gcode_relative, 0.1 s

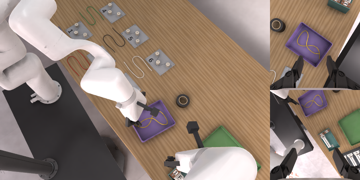R 342 -288 1093, -5 19 -98, 87 -48 -14, 89. L 341 -59 926, 21 -34 -91, -86 -51 -1, 61. Camera 170 -252 1808, 22 31 -92, 83 -55 2

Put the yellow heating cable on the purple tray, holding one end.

T1 G91 G1 X0.0 Y0.1 Z0.0
T2 G91 G1 X-1.8 Y2.4 Z7.6 A0.2 B-0.1 C0.3 S89.0
